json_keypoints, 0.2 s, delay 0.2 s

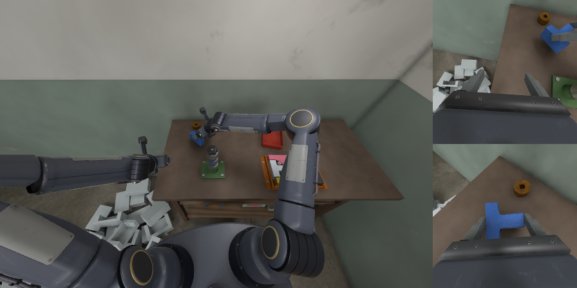R 644 -25 77, 51 37 -77, 59 -81 0, 84. L 472 179 117, 64 -4 -77, -5 -100 1, 90. Camera 49 -12 700, 62 -11 -77, -17 -99 0
{"right": {"points": [582.6, -69.5, 170.3, 613.3, 17.2, 77.3, 674.6, -66.5, 77.4]}, "left": {"points": [395.2, 183.4, 208.6, 469.4, 124.1, 116.9, 474.9, 234.0, 116.3]}}

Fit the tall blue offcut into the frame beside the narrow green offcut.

{"right": {"points": [539.5, -162.2, 179.9, 562.9, -73.6, 86.9, 630.6, -151.1, 87.0]}, "left": {"points": [395.2, 183.1, 208.7, 469.5, 124.1, 116.9, 474.9, 233.9, 116.5]}}
